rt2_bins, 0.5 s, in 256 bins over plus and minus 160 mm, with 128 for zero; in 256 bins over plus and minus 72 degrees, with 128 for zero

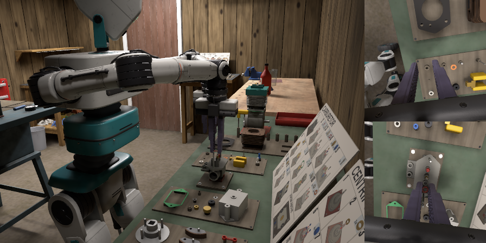R 473 16 119, 0 -1 -100, 100 3 0, 13. L 372 265 96, 0 0 -100, 100 2 0, 30. Base. Camera 732 -864 480, -38 88 -28, 92 39 -3

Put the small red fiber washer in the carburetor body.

0 128 129 116 128 128 127 234 128 128 128 128 128 128 194 128 128 128
